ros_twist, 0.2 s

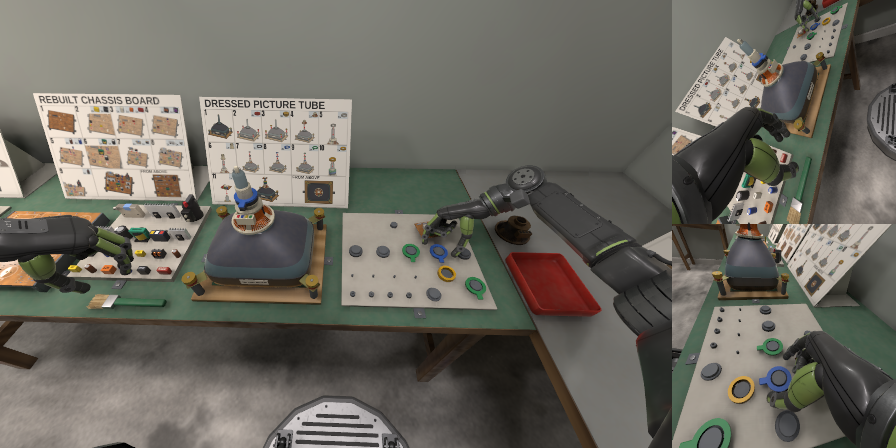R 496 -246 28, -43 25 -87, 50 87 1, 38, tips 15 11 125, 15 83 126, 7 44 74, -10 40 66, -21 39 60. L 305 389 169, 1 1 -100, -70 71 0, 41, tips 15 -19 124, 24 -75 125, 7 -75 125, -10 -40 66, -22 -40 59. Base. Head 2 47. Camera 100 3 525, 68 2 -73, 3 -100 0

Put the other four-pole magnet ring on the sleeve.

right_twist: {linear: {x: 0.001, y: 0.000, z: -0.041}, angular: {x: 0.00, y: 0.00, z: 0.00}}
right_gripper: {position: 0.038}
right_thumb: {thumb_x: 0.000, thumb_y: 0.000, thumb_z: 0.000}
right_index: {index_x: 0.000, index_y: 0.000, index_z: 0.000}
right_middle: {middle_x: 0.000, middle_y: 0.000, middle_z: 0.000}
right_ring: {ring_x: 0.000, ring_y: 0.000, ring_z: 0.000}
right_little: {little_x: 0.000, little_y: 0.000, little_z: 0.000}
left_twist: {linear: {x: 0.000, y: 0.000, z: 0.000}, angular: {x: 0.00, y: 0.00, z: 0.00}}
left_gripper: {position: 0.041}
left_thumb: {thumb_x: 0.000, thumb_y: 0.000, thumb_z: 0.000}
left_index: {index_x: 0.000, index_y: 0.000, index_z: 0.000}
left_middle: {middle_x: 0.000, middle_y: 0.000, middle_z: 0.000}
left_ring: {ring_x: 0.000, ring_y: 0.000, ring_z: 0.000}
left_little: {little_x: 0.000, little_y: 0.000, little_z: 0.000}
cmd_vel: {linear: {x: 0.000, y: 0.000}, angular: {z: 0.00}}
head: {pan: 0.00, tilt: 0.00}
